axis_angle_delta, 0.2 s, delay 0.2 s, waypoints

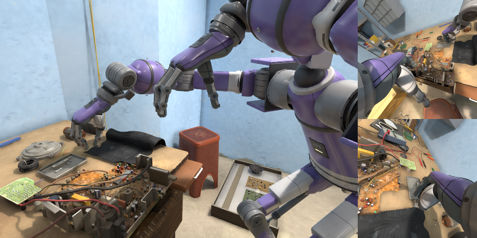R 723 -196 60, 4 -2 -100, 97 22 4, 12, tips 15 33 124, 21 60 125, 4 61 126, -12 61 122. L 505 43 232, 0 0 -100, -100 0 0, 96, tips 15 12 123, 21 -106 124, 4 -106 125, -13 -107 122. Camera 649 414 353, -29 -89 -35, -95 31 2

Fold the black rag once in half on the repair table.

right position: -2.8 -0.2 -0.9; rotation: 0.02 0.10 0.99 17.4; gripper: 1.3; thumb: 0.0 0.0 0.0; index: 0.0 0.0 0.0; middle: 0.0 0.0 0.0; ring: 0.0 0.0 0.0
